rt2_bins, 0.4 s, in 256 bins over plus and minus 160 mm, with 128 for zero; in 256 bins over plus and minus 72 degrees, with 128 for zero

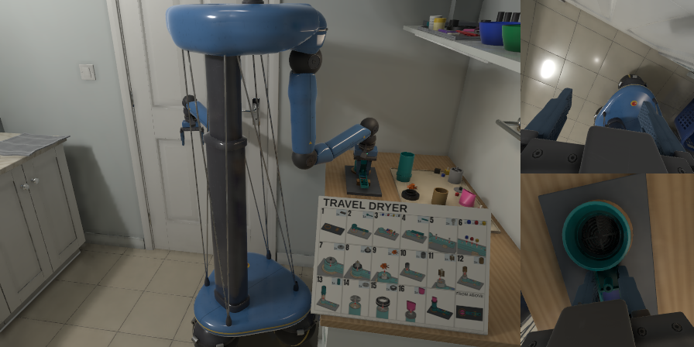R 423 -282 863, 14 11 -98, 61 -79 0, 31. L 80 564 857, 0 0 -100, 80 -60 0, 94. Base. Camera -923 -1092 1547, 61 67 -42, 74 -67 0

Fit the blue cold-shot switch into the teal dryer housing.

0 128 128 127 128 128 128 129 128 128 128 128 128 128 0 128 128 128
